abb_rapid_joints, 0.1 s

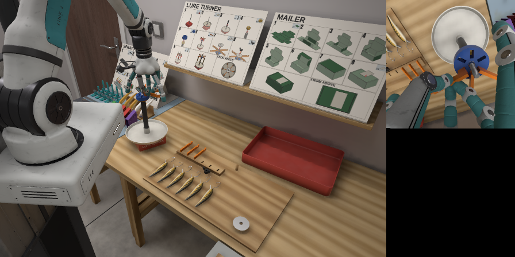R joints -78 28 106 -1 44 14, 171 514 1085, 2 2 -100, 41 91 2, 2, tips 0 -8 146, 89 -29 145, 6 8 146, -5 8 147, -90 -30 144. Torso joints 835. Base. Camera 420 -452 1561, -6 83 -56, 100 7 -1
MoveAbsJ [-78.2,28.4,106.3,-1.3,43.9,13.5], vmax, fine, tool0;
g_MoveTo 2.2;
Set_thumb [0.0,-7.7,146.1];
Set_index [89.4,-28.9,145.4];
Set_middle [6.4,8.1,146.5];
Set_ring [-5.5,7.5,147.3];
Set_little [-89.8,-29.5,144.4];
Set_torso [835.4];
Set_base [0.0,0.0,0.0];

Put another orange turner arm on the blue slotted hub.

g_MoveTo 0.0;
Set_thumb [0.0,9.0,135.3];
Set_index [90.1,-29.1,144.8];
Set_middle [-2.6,-2.7,137.9];
Set_ring [4.5,-4.8,137.2];
Set_little [-89.5,-29.5,144.6];
Set_base [0.2,0.1,0.0];
